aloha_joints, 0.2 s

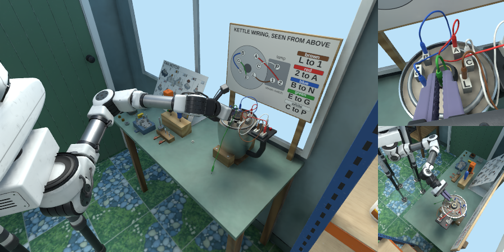R joints -75 104 79 112 129 71 108, 837 209 262, 78 37 -50, 43 -90 0, 7. Torso joints 560. Base. Camera 503 -428 726, 19 78 -60, 96 -27 -5
[-1.304, 1.809, 1.374, 1.952, 2.246, 1.242, 1.885, 0.06, 0.560, 0.000, 0.000, 0.000]

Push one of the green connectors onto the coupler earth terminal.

[-1.303, 1.809, 1.375, 1.952, 2.246, 1.242, 1.885, 0.00, 0.560, 0.000, 0.000, 0.000]
